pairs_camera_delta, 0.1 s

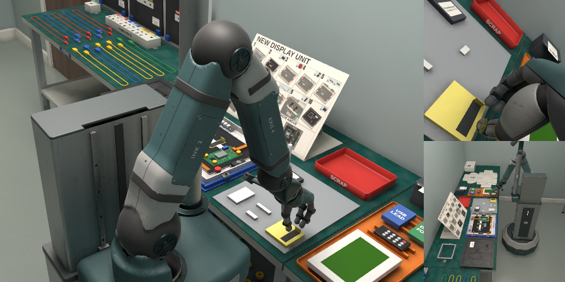R 205 206 1265, -4 85 52, 78 -30 54, 20, tips 15 29 124, 21 64 125, 5 64 125. Base. Camera 900, 4 -85 -53

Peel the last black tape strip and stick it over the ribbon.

position x=+11 y=+2 z=+21 rotation rx=+0.0 ry=-0.9 rz=-0.5 grip=+1 thumb thumb_x=+0 thumb_y=+0 thumb_z=+0 index index_x=+0 index_y=+0 index_z=+0 middle middle_x=+0 middle_y=+0 middle_z=+0 | base forward=+0 left=+0 turn_left=+0.0
